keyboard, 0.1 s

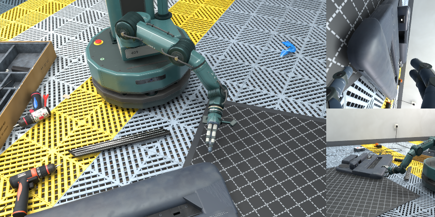R 126 928 778, -23 38 -90, -8 -93 -37, 86, tips 0 -50 123, 10 50 124, -10 51 124. Camera 1049, -4 68 73, 100 6 0

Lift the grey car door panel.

> a2 f12 s5 x11 thumb 0 13 0 index 0 -9 1 middle 0 -9 1
